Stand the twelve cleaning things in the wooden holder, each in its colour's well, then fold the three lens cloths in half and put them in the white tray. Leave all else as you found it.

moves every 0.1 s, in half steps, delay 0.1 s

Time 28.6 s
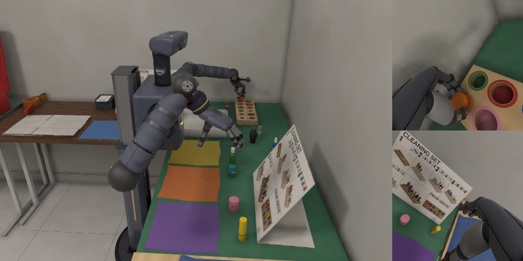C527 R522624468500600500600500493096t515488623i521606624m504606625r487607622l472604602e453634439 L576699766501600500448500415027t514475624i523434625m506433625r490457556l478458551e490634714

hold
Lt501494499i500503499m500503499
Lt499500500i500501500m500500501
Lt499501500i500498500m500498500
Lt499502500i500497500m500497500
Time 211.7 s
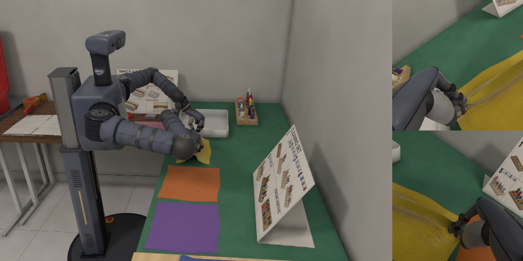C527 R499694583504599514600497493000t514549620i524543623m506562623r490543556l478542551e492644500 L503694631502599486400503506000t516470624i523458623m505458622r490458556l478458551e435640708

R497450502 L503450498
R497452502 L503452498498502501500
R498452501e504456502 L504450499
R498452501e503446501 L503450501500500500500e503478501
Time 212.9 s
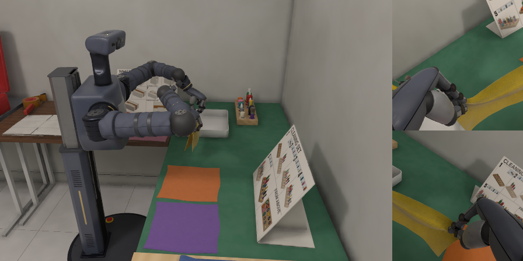C527 R497668584504599514600497493000t514549620i524543623m506562623r490543556l478542551e492621501 L505668630502599486400503507000t516470624i523458623m505458622r490457556l478458551e437630708

R500500500
hold
hold
hold
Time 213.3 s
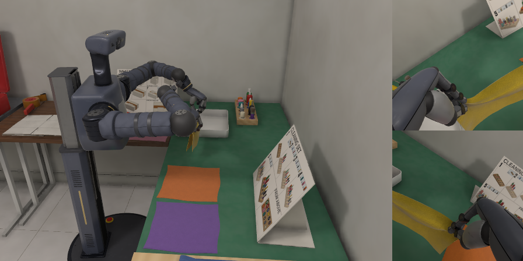C527 R497668584503599514600497493000t514549620i524543623m506562623r490543556l478542551e492621501 L505668630502599486400503507000t516470624i523458623m505458622r490457556l478458551e437630707

hold
hold
hold
hold
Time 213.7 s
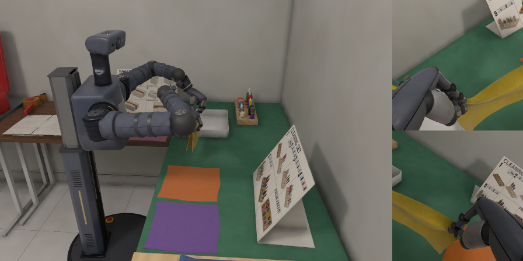C527 R497668584503599514600497493000t514549620i524543623m506562623r490543556l478542551e492621501 L505668630502599486400503507000t516470624i523458623m505458622r490457556l478458551e437630707

hold
hold
hold
hold
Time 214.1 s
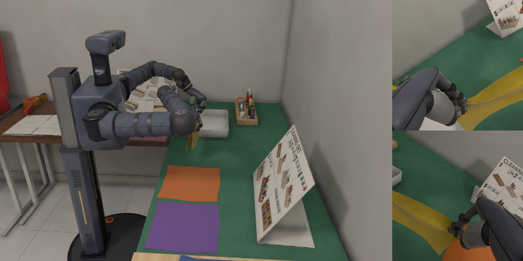C527 R497668584503599514600497493000t514549620i524543623m506562623r490543556l478542551e492621501 L505668630502599486400503507000t516470624i523458623m505458622r490457556l478458551e437630708

hold
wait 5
B500500502
B500500512
B500500528
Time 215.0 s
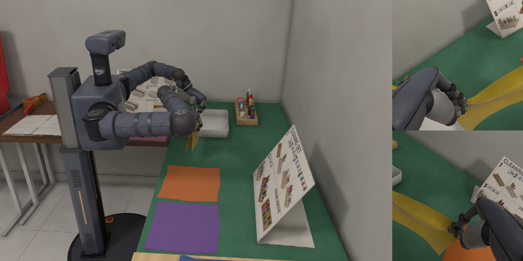C527 R497668584503599514600497493000t514549620i524543623m506562623r490543556l478542551e492621501 L505668630502599486400503507000t516470624i523458623m505458622r490457556l478458551e437630708

R499500503 L498500504 B500500545
B500500557
R498500504 L498500504 B500500565
B500500568
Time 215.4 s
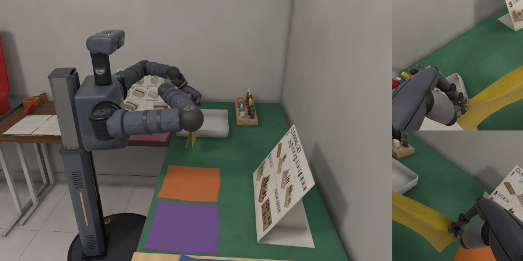C527 R496668596502599514600497505000t514549620i524543623m506562623r490543556l478542551e500621513 L498668644503599486400503495000t516469624i523458623m505458622r490457556l478458551e421630712

B500500565
R500500500500498500500 B500500557
B500500544
R501500497500500500500 B500500529
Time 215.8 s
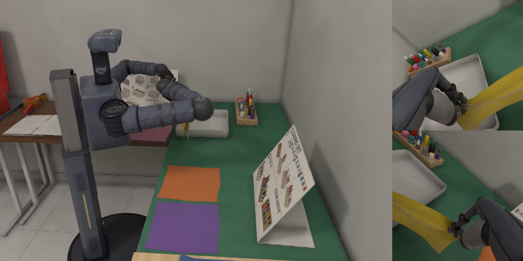C527 R489668616499599514597497525000t514549620i524543623m506562623r490543556l478542551e510621536 L482668663506599487403503476000t516469624i523458623m505458622r490457556l478458551e394630715

hold
R502498496 L502500496
R502498496
hold
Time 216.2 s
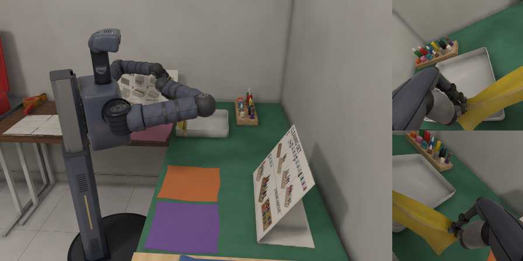C527 R487668621498599514595497530000t514549620i524543623m506562623r490543556l478542551e512621542 L478668667507599487404503471000t516469624i523458623m505458622r490457556l478458551e386630715

hold
R498500501
L500498500
hold
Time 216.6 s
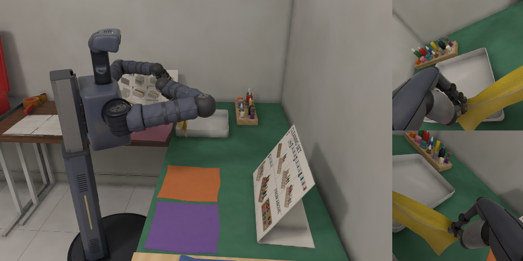C527 R487668621498599514596497530000t514549620i524543623m506562623r490543556l478542551e512621541 L478668667507599487404503471000t517469624i523458623m505458622r490457556l478458551e387630715

hold
hold
hold
hold
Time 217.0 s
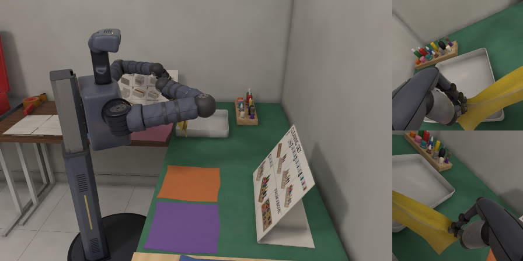C527 R487668621498599514596498530000t514549620i524543623m506562623r490543556l478542551e512621541 L478668667507599487404503471000t517469624i523458623m505458622r490457556l478458551e387630715

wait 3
R503498505500502500500 L506498506500502500500
R507496510500504500500 L513496513
R511496517500506500500 L522496519500504500500
R514496522500508500500 L527496523500506500500
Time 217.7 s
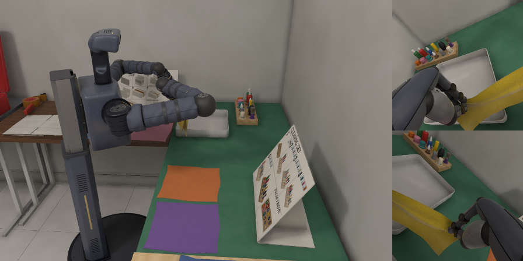C527 R488667622499599514596498528000t514549620i524543623m506562623r490543556l478542551e511621542 L480667669506599487404503472000t517469624i523458623m505458622r490457556l478458551e387630715

R518494527500508500500 L532494527500508500500
R521492532500510500500 L537492533500510500500
R526490536502512499500 L543492539500512500500
R528492539502512499500 L549492542500514500500
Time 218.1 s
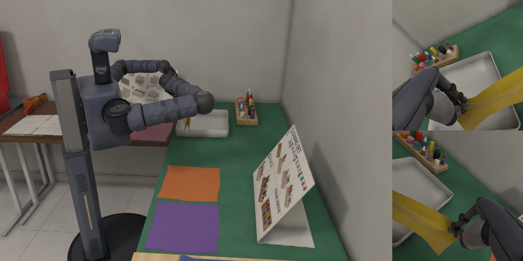C527 R492666628499599514598498521000t514549620i524543623m506562623r490543556l478542551e510620547 L487666675505599487402502479000t516469624i523458623m505458622r490457556l478458551e389630715

R530492542500514500500 L554492541502514499500
R533492543500514500500 L558492543502514499500
R535494542500512500500e494498521 L558494543499512498500e539496493
R539496541502510499500e492502527 L557496542499510498500
